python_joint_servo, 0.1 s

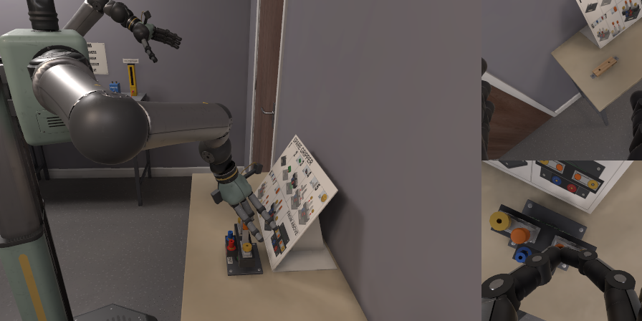R joints 98 87 -112 128 -61 -23 -153, 442 -403 164, 38 -2 -93, 12 -99 7, 0, tips 0 -8 145, 23 94 137, 0 4 145, -23 90 139. L joints -37 83 83 131 -70 27 164, 447 309 527, 61 -56 -56, -79 -48 -38, 126, tips 0 76 145, 23 -74 147, 0 -74 147, -23 -74 147. Torso joints 864. Camera 77 -1025 657, 44 80 -41, 88 -47 3
right.servo_j([1.704, 1.520, -1.954, 2.235, -1.063, -0.404, -2.663])
right.gripper.move(0.000)
right.move_thumb(0.000, -0.008, 0.145)
right.move_index(0.023, 0.094, 0.137)
right.move_middle(0.000, 0.004, 0.145)
right.move_ring(-0.023, 0.090, 0.139)
left.servo_j([-0.639, 1.452, 1.457, 2.283, -1.218, 0.464, 2.868])
left.gripper.move(0.126)
left.move_thumb(0.000, 0.076, 0.145)
left.move_index(0.023, -0.074, 0.147)
left.move_middle(0.000, -0.074, 0.147)
left.move_ring(-0.023, -0.074, 0.147)
torso.move(0.864)

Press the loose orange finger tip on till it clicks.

right.servo_j([1.696, 1.513, -1.961, 2.229, -1.054, -0.402, -2.666])
right.move_thumb(0.000, 0.015, 0.131)
right.move_index(0.023, 0.094, 0.136)
right.move_middle(0.000, -0.029, 0.122)
right.move_ring(-0.023, 0.094, 0.136)
left.servo_j([-0.640, 1.457, 1.457, 2.280, -1.217, 0.464, 2.870])
torso.move(0.863)
